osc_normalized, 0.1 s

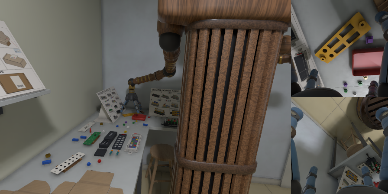R 428 -350 287, 0 0 -100, 0 100 0, 195, tips 0 -110 179, 109 0 179, 0 109 179, -109 0 179. L 670 552 57, 0 0 -100, 58 -81 0, 195, tips 0 108 179, 146 0 158, 0 -108 179, -146 0 158. Base. Camera -856 294 553, 97 7 -23, 9 -100 4

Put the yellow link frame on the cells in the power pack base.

[0.000, 0.000, 0.000, 0.000, 0.000, 0.000, -1.00, 0.000, 0.000, 0.000, 0.000, 0.000, 0.000, 0.000, 0.000, 0.000, 0.000, 0.000, 0.000, 0.001, 0.000, -0.020, 0.000, 0.000, 0.000, -0.93, 0.000, 0.000, 0.000, 0.000, 0.000, 0.000, 0.000, 0.000, 0.000, 0.000, 0.000, 0.000, 0.000, 0.000, 0.000]
